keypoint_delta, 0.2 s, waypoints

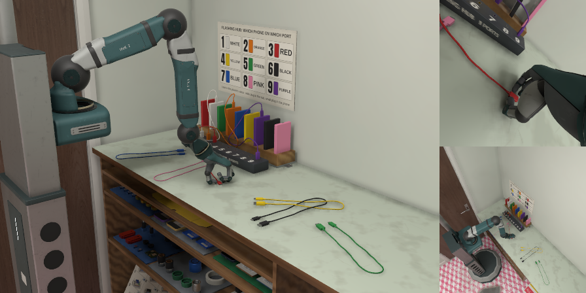R -9 737 1777, -1 100 -1, 96 1 29, 7, tips 17 31 106, 18 62 106, 6 43 74. Base. Camera 732, 0 32 95, 100 1 0

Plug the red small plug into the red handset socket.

R500503500503499501494499498t500502500i500499501m500501500 B500500500
